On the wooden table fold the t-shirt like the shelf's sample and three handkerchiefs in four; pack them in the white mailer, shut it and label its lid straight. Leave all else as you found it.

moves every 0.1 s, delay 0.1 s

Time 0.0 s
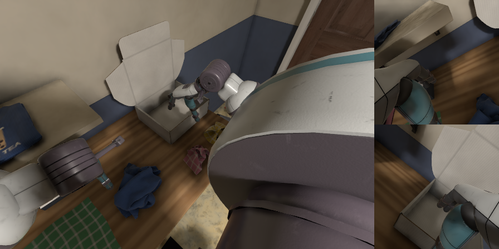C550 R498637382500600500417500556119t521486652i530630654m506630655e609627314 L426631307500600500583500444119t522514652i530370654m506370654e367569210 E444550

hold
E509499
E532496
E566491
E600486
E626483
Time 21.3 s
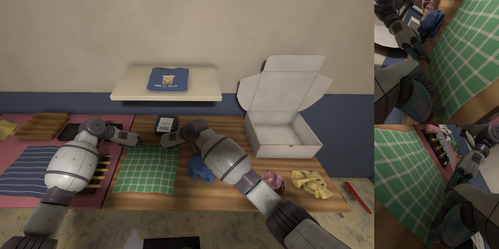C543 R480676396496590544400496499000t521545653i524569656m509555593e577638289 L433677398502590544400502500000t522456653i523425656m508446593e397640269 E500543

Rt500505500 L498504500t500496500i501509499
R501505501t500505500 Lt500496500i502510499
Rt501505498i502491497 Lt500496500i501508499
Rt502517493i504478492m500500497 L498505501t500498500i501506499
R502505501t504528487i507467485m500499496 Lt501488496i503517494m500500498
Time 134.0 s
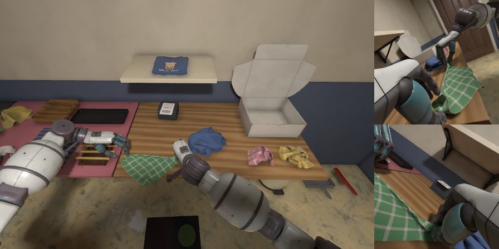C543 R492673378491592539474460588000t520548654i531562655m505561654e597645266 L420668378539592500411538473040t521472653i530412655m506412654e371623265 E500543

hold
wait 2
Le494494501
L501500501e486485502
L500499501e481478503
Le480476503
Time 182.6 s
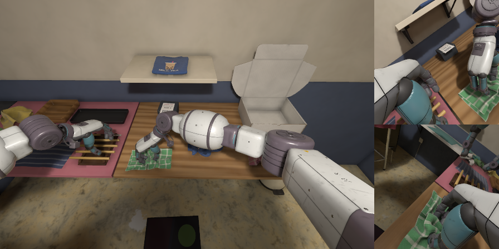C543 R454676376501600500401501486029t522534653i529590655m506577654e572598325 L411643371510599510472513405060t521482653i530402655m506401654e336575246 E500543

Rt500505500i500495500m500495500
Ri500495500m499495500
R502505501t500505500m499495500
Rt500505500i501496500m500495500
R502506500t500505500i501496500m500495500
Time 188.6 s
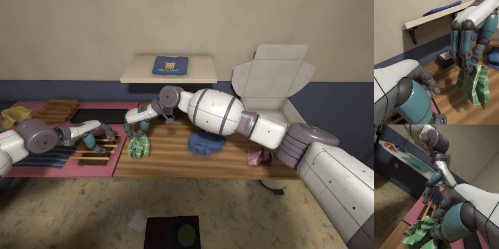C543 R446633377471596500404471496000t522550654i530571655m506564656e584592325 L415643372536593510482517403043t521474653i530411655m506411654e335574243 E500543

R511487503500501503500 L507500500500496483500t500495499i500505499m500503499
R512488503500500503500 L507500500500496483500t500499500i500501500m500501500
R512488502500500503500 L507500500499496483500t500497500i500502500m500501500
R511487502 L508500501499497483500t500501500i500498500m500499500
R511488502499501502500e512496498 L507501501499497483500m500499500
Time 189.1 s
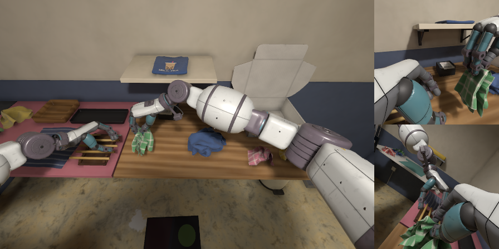C543 R452626378466594500406466497000t522550654i530571655m506564656e590591323 L420642372562578512495519402038t521471653i530414655m506412654e335577241 E500543

R511488502499501503500e511496498 L507501501500496482500t500501500
R511488503499500503500 L508501500499496482500i500499500
R512487503500500503500 L508501500499496483500
R511487502 L509501500499496483500
R511488501500500502500 L509502500499496483500e516541485
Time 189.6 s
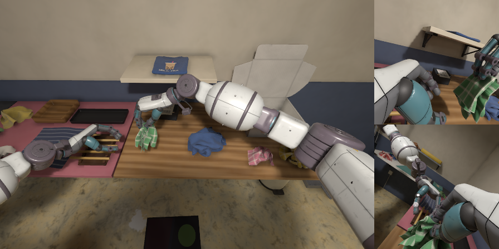C543 R458619379462592500408462498000t522550654i530571655m506564656e596590321 L425641373581556516507518402040t521472653i530412654m506412654e340592235 E500543

R511487502499501503500 L508501500500496482500e519543485
R512488503499501503500 L508501500500496482500e523544484
R511487503500500503500 L509501500499496483500e526544484
R511486502500500502500 L509501500499496483500e528543486
R512490502499500502500 L509504499499496483500e529542486
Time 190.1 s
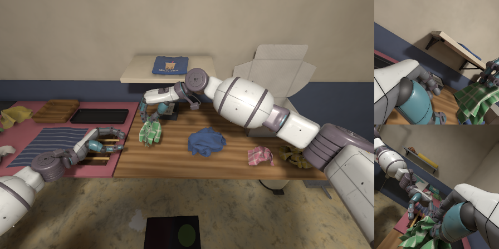C543 R464612380458591500409458499000t522550654i530571655m506564656e601590320 L429641373593529522519512403040t521472653i530412654m506412654e352613228 E500543

R512489502499500503500 L509502500500496482500e531541487
R511487502500501503500 L510500501500496482500e536541487
R512487502500501502500 L510502500499496483500e541543486
R511487502500500502500 L509502500499496483500e541539488
R509491501499500502500 L508503499499497486500e535530490
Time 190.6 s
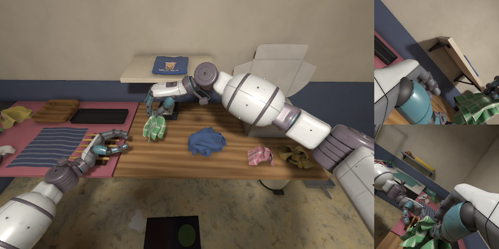C543 R470605381454589500411454500000t522550654i530571655m506564656e605589318 L434640373596499528528503404040t521472653i530412654m506412654e370634221 E500543

R506493502 L506500500500497490500e527521494
R503496501500500501500 L503500501500498495500e516512496
R501500500 L501502500
hold
hold
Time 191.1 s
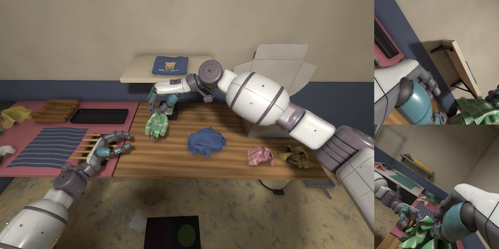C543 R471603381452588500412452500000t522550654i530571655m506564656e607589317 L436640373595491531531500405040t521472653i530412654m506412654e377640219 E500543

hold
hold
hold
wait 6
L503496497500498500500t500498500i500502500m500502500
L507491494499496501500t500499500i500501500m500499500
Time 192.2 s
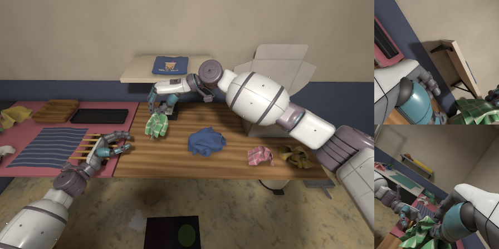C543 R471604381452588500412452500000t522550654i530571655m506564656e607589317 L436639373594491532532500405040t521472653i530412654m506412654e377640218 E500543

L512485490499493502500t500495500i500503500m500501500
L514481487499490502500t500498500m500502500
R500500500 L516481485499489502500t500499500i500501500m500501500
L517479486499489502500t500494499i500504499m500503500
L517479487499490502500t500499500i500501500
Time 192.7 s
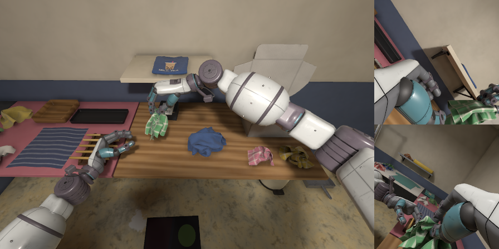C543 R471604381452588500412452500000t522550654i530571655m506564656e606589317 L443630367588495548548500412034t522468653i530415654m506414654e370634211 E500543

L517481487499490502500t500498500i500501500m500501500
L517482489499490502500t500495499i500504499m500502499e486487503
L517484492499490502500t500501500i500499500m500499500
L518488499499493501500t500502501i500499501m500500501
L519493506m500500501
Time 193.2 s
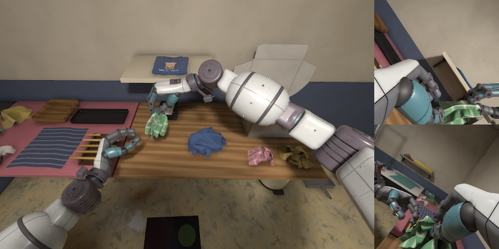C543 R471604382452588500412452500000t522550654i530571655m506564656e606589317 L451622363578500562562499422030t522466653i530417654m506415654e364628214 E500543

L520496512
L520499515t500501500
L517500513
L512500509
L506500504
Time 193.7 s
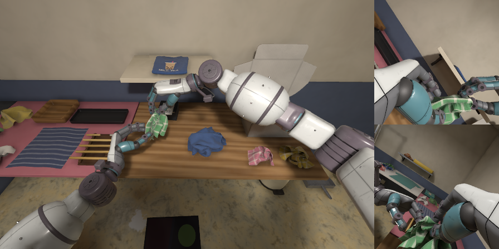C543 R471604381452588500412452500000t522550654i530571655m506564656e606589317 L460621369578499562562499422032t521468653i530416655m506416655e367631224 E500543

L502499502
L500500500
hold
hold
hold
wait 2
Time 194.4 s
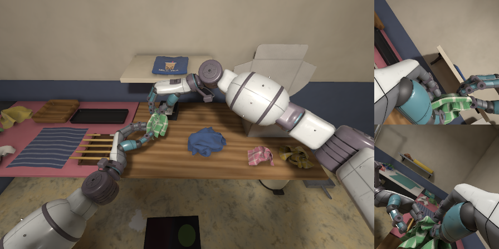C543 R471604382452588500412452500000t522550654i530571655m506564656e606589317 L461621370578499562562499422032t521468653i530416655m506416655e367631225 E500543

Lt500496500i500505500m500504500
Lt500495500i500506500m500505500
Lt500495500i500507500m500505500
Lt500496500i500507500m500505500
Lt500496500i500507500m500505500
Lt500496500i500507500m500505500
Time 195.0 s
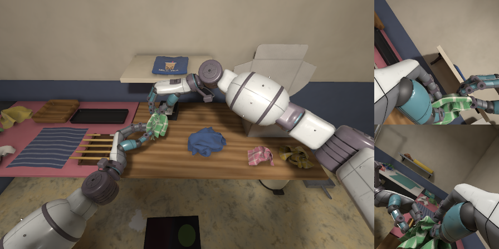C543 R471604382452588500412452500000t522550654i530571655m506564656e606589317 L461621370578499562562499422018t522462653i530425655m506423655e367631225 E500543

Lt500496500i500507499m500505500
Lt500496500i500507499m500505500
Lt500495500i500507500m500505500
Lt500495500i500505500m500505500
Lt500495500i500506500m500505500
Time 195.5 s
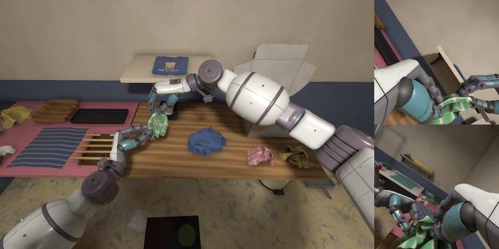C543 R471604382452588500412452500000t522550654i530571655m506564656e606589317 L461621370578499562562499422002t522456653i530435655m506430655e367631225 E500543

Lt500495500m500505500
Lt500494500i500504499m500506500
Lt500493499m500506499
Lt500495499m500502499
Lt501489496i499509497m500503498
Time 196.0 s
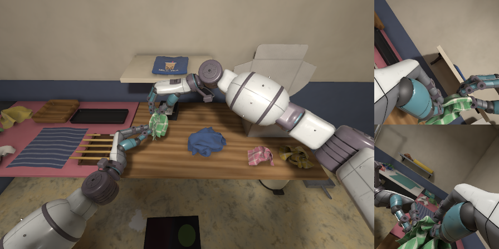C543 R471604382452588500412452500000t522550654i530571655m506564656e606589317 L461621370578499562562499422000t521454654i530435655m506437655e367631225 E500543

Lt501483495i499512496m500504498
Lt502481494i499514495m500505498
Lt502482494
hold
hold
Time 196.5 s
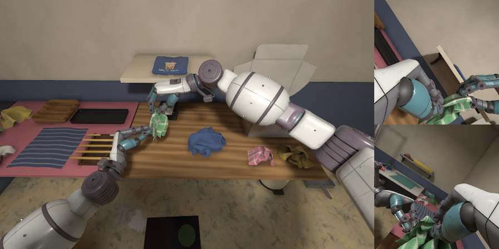C543 R471604382452588500412452500000t522550654i530571655m506564656e606589317 L461621370578499562562499422000t520452654i530439654m506438654e367631225 E500543

hold
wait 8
R501498500t500514495i499492497m500495497
R503497500t500500498i500502499m500507498
R504496500t499484499i500513500m500520499
R504497500t499478500i500517500m501518500
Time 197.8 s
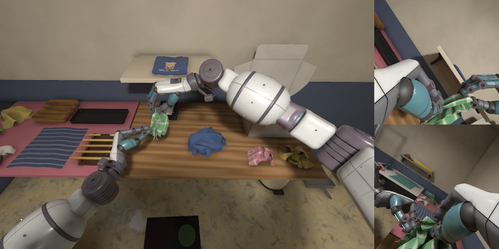C543 R472603382452588500412452500004t522548653i530574654m505570654e607589317 L461621370578499562562499422000t520451653i530440654m505438654e368631225 E500543

R504496500t499478500i500515500m501516499
R503497500t500488500m500509500
R503496500t500496500i500502500
R503497500
R504496500m500501500
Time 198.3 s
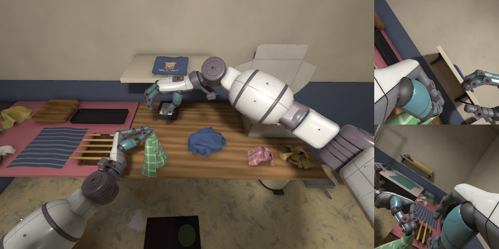C543 R474601382452588500412452500041t521527653i530588655m506588655e608588316 L461621370578499562562499422000t520451653i530440654m505438654e368631225 E500543

R504497500
R504496500
R503497500
R502498500
hold
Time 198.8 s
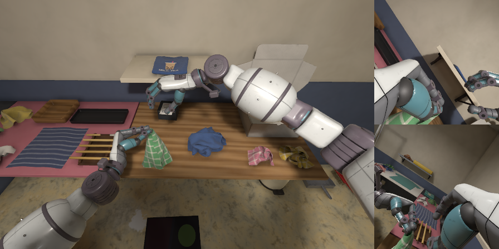C543 R476599381452588500412452500041t521527654i530588655m506588655e609587316 L461621370578499562562499422000t520451653i530440654m505438654e367631225 E500543

hold
hold
hold
hold
R501499500500501500500t500501500
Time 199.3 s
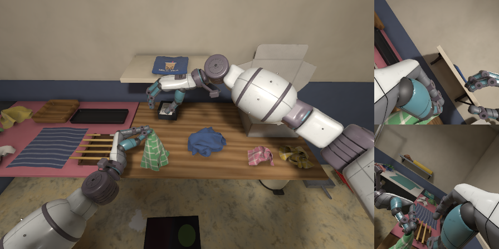C543 R476599381452588500412452500041t521527654i530588655m506588655e610587316 L461621370578499562562499422000t520451653i530440654m505438654e367631225 E500543

R504499501498503501500t500499500i500502500m500502500 L498499500
R509498502496506501500 L496498500
R516497503494510502500e519495491 L494497500500500501500
R520494504492513503500 L493496500
R522495504491515503500 L492495500
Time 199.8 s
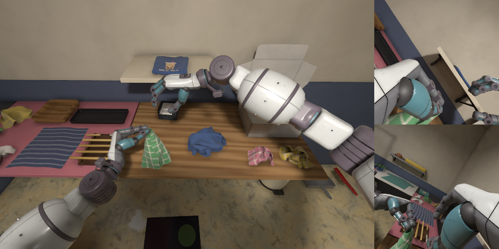C543 R481597383450587499414451516043t521526654i530590655m506590655e617585312 L459620370578500562562500422000t520451653i530440654m505438654e365629225 E500543

R521496503491515503500 L492495500
R520497503491515503500 L491494501
R518498503491514503500 L492494501
R517500502492514503500 L493492501
R516502501492514504500e521490486 L493491501501500501500
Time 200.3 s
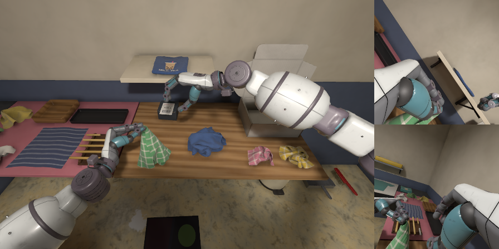C543 R491596384445584499425451545043t521526654i530590655m506590655e628582305 L454617370578500562562500422000t520451653i530440654m505438654e361625225 E500543

R513505499491513506500 L493488502502504505500
R511508498490511507500 L494487503503509509500
R509512498490509508500 L494484505504512511500
R507514497490509509500 L495484506504512511500
R506515496490509509500 L496482506504513512500e475460518
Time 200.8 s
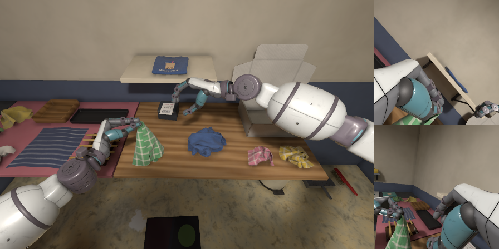C543 R497600383434575497443453567043t521526654i530590655m506590655e636583297 L452610371586509550549513414000t520451653i530440654m505438654e350611230 E500543

R505516495490509509500 L497481504505513512500e477459518
R504516495490509510500 L496480504505513512500e479459518
R503518494490509510500 L496481505504512512500e483461518
R502518494490509509500 L497480506504512511500e486464517
R502518495490509509500 L497479506504512511500e490468517
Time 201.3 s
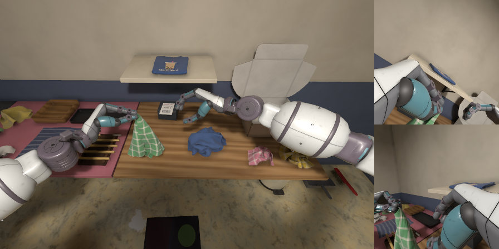C543 R498608381422562496463459583043t521526654i530590655m506590655e640587291 L450600373592524532525528407000t520451653i530440654m505438654e341591240 E500543

R502519494490509509500 L498481505504513512500e491471516
R501519493490509509500 L498480505504513512500e493473517
R500517494490509509500 L499478505505513512500e495475517
R499518494490509509500 L499478505504511511500e497478517
R498518495492509511500 L500477505503508509500e498479515
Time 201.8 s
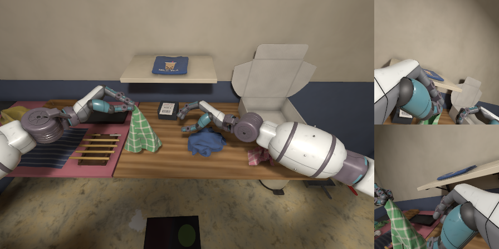C543 R498617378412548499483471594043t521526654i530590655m506590655e639601282 L449590375590542514497538408000t520451653i530440654m505438654e337578248 E500543

R496519495494509513500 L501479505501505507500
R495517495495509514500 L501477505501502506500
R493519494496509515500 L502478504500501505500
R492518495496509515500 L503476504500500504500
R491519495496509515500 L504477504500500504500
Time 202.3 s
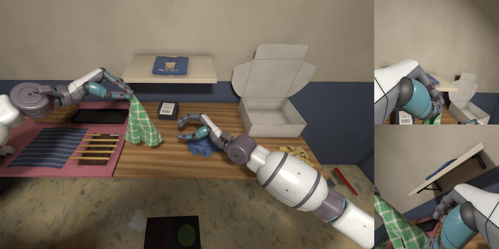C543 R495626376404526509504479598043t521526654i530590655m506590655e625629264 L450579377586551510488538408000t520451653i530440654m505438654e336567254 E500543

R491518496496509515500 L504477505500500505500
R490519495496509515500 L504477505500500505500
R489518495496509515500 L504476505500499504500e500483509
R489518495496510515500 L504477504500500504500e501485509
R489518495496510515500 L503476505500500504500
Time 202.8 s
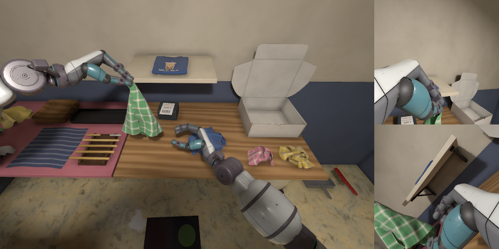C543 R490634374403501524523490597043t521526654i530590655m506590655e601651243 L452567380581557510485537408000t520451653i530440654m505438654e336559259 E500543

R489517496496509514500 L504476505500500505500
R490515496497507512500 L503482504500500504500
R493510498498506509500 L503486503500500503500
R496505499 L502493502
hold
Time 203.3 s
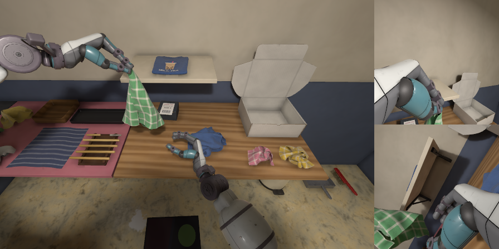C543 R487640373408485535535500594043t521526654i530590655m506590655e583659231 L454559382577562510483536408000t520451653i530440654m505438654e338556263 E500543

hold
hold
hold
hold
hold
